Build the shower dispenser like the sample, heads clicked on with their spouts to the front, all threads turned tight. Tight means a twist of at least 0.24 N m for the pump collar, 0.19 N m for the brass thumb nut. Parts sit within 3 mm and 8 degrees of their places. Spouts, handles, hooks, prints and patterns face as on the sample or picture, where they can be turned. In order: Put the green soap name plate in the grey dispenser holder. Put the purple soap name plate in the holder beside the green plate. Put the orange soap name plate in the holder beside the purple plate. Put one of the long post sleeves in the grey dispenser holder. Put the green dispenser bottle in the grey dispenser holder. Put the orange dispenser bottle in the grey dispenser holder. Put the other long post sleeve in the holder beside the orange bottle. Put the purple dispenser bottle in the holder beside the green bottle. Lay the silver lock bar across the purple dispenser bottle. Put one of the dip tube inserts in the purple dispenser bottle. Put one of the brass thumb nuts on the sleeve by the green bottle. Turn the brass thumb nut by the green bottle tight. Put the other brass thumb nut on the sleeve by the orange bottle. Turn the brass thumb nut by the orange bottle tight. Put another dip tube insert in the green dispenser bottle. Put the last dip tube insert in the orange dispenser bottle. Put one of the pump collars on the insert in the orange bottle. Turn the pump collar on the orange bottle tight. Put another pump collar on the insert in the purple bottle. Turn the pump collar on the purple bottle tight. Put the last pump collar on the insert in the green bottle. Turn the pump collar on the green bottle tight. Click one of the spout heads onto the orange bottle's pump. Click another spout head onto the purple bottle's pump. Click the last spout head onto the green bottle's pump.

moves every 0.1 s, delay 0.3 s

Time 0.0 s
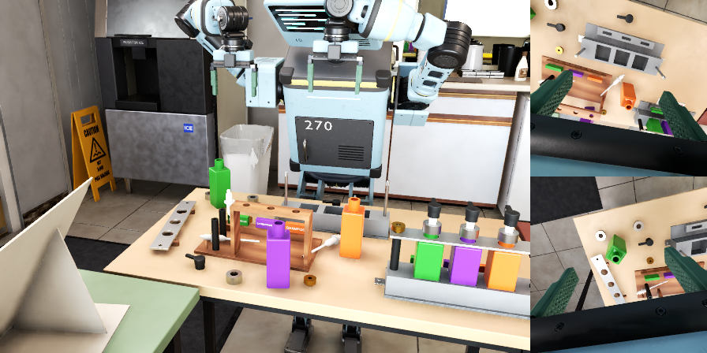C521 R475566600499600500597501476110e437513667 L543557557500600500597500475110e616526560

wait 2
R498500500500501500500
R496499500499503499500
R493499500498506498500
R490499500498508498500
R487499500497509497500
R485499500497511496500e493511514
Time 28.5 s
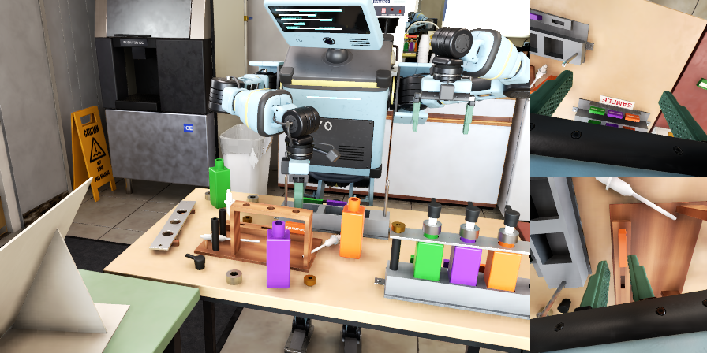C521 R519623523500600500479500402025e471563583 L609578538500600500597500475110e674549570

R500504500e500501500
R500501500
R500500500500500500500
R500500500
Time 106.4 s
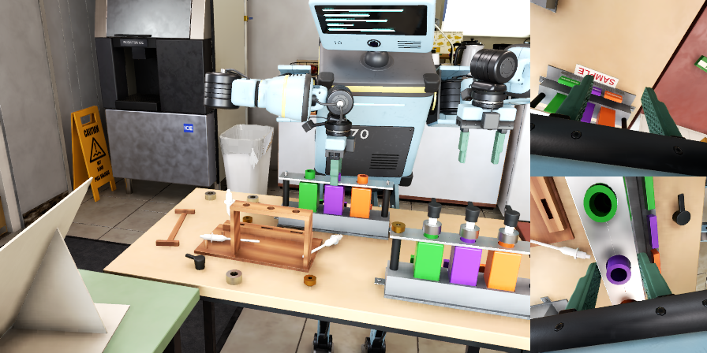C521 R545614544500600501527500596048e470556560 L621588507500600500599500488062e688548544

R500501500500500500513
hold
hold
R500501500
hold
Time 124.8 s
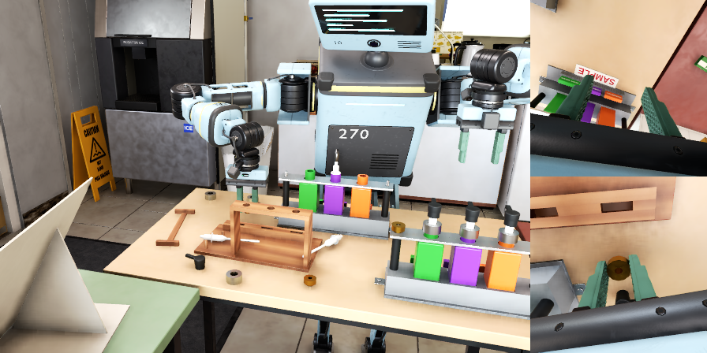C521 R486634550500600499400500509027e438571610 L621588507500600500599500488062e688548544

R523455502501473500500e504485482
R529459503500472500500e507485475
R534468504500472500500e510485474
R536477504500473500500
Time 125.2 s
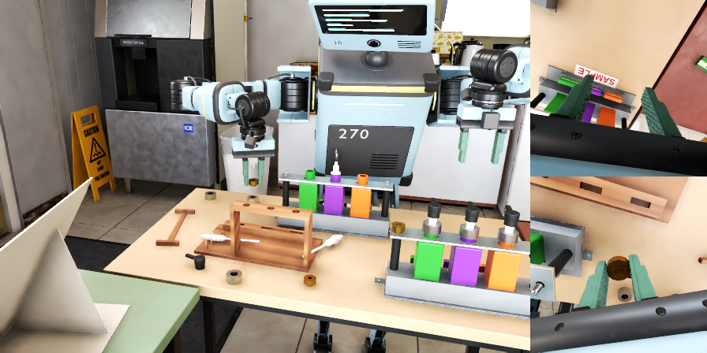C521 R493613551500600500404500473027e439565605 L621588507500600500599500488062e688548544

R532486503501476500500
R527494502501478500500
R519504502500482499500
R511511501500487499500
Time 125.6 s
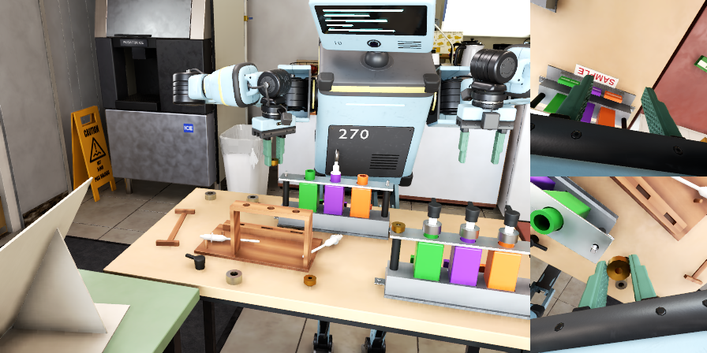C521 R507603553499600500422499437027e443560593 L621588507500600500599500488062e688548544

R504511501500493499500
R501509500
R500505500
hold
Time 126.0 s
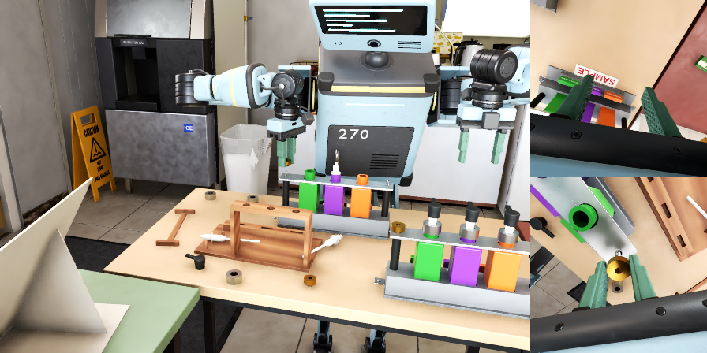C521 R513606553500600500436500423027e445561589 L621588507500600500599500488062e688548544

R500500500
hold
R500500500500499500500
R500501500500497500500
R500503499500494500500
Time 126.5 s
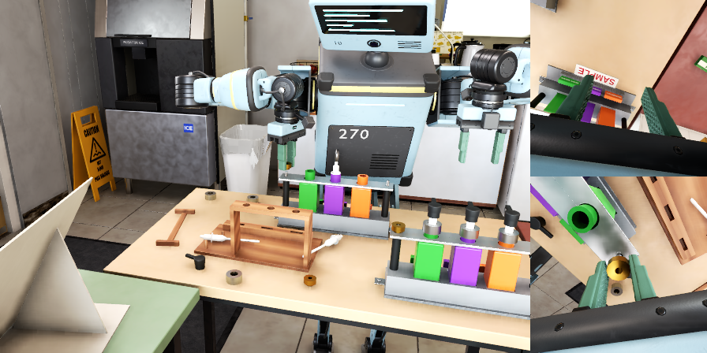C521 R513607553500600500436500423027e445561589 L621588507500600500599500488062e688548544

R500504499500494500500
R500505499500496500500
R500507500500498501500
R500507500
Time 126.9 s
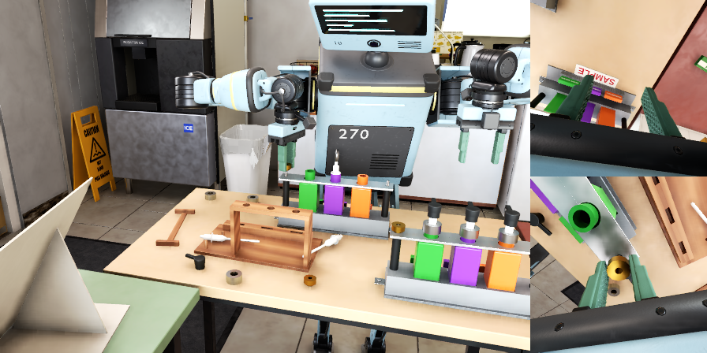C521 R513608553500600500442500419027e445562589 L621588507500600500599500488062e688548544

R500510500500499500500
R500512500
hold
hold
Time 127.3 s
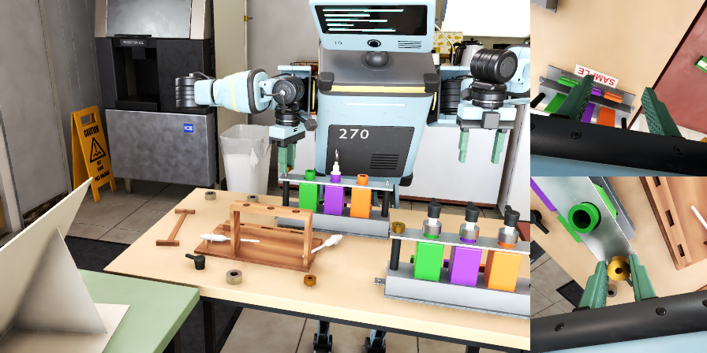C521 R513609553499600499444499417027e445562588 L621588507500600500599500488062e688548544

R499505501e499498502
R499498501
R500497501
hold
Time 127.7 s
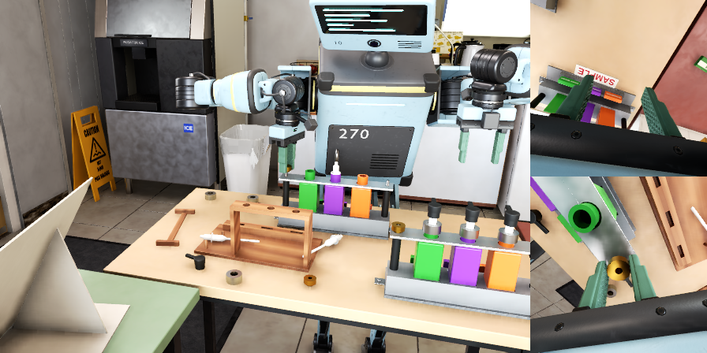C521 R513609553499600499444499417027e445562589 L621588507500600500599500488062e688548544

R500499501
R500501500
R500504500
R500506500
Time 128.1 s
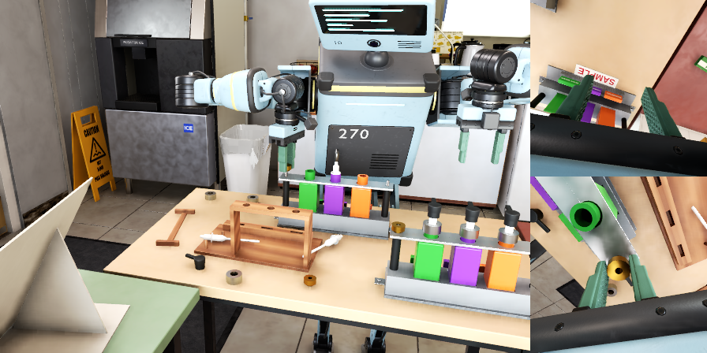C521 R513608553499600500444499417027e445561589 L621588507500600500599500488062e688548544

R500504500
hold
R500500500
hold
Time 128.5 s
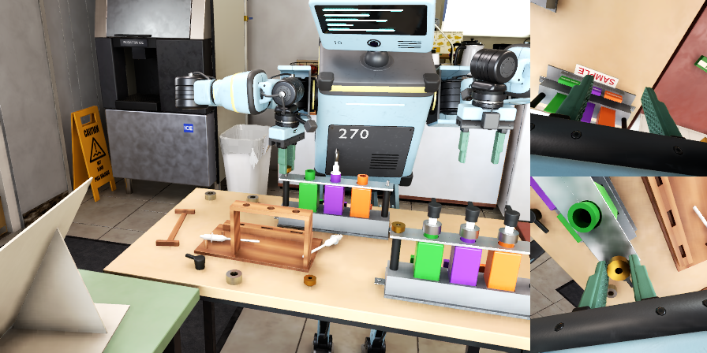C521 R513610553499600500444499417027e445562589 L621588507500600500599500488062e688548544

hold
R500502500
R500504500
R500505500
R500504500
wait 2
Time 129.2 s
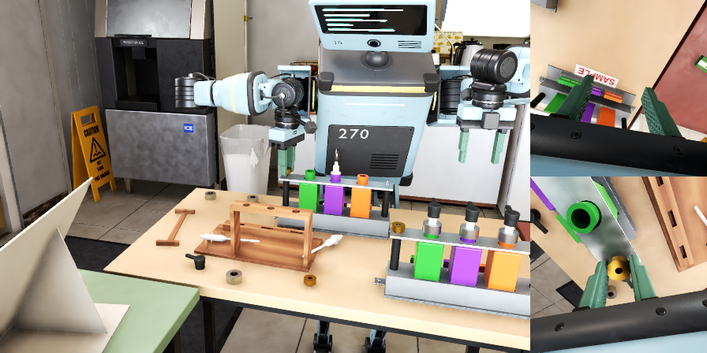C521 R513611553499600500444499417027e445563589 L621588507500600500599500488062e688548544

R500502500500524500500
R500502500500547500500
R500502500500556500500e500497500
R500502500500557500500
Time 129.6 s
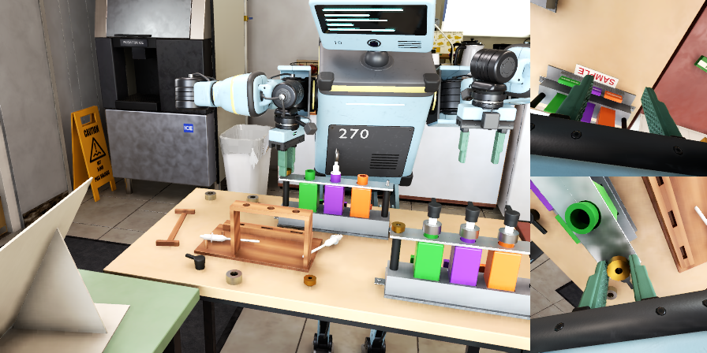C521 R513611553499600499433499425027e445563589 L621588507500600500599500488062e688548544

R500502500500557500500
R500502500500557500500e500498500
R500502500500557500500
R500502500500557500500
